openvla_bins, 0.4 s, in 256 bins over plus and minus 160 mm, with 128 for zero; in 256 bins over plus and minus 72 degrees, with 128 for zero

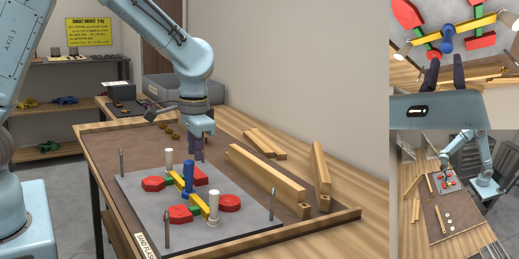R -3 44 853, 0 95 32, -35 -30 89, 28. Base. Camera 445, 1 -95 -32

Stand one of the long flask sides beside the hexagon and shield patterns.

175 122 145 128 172 143 100 128 128 128
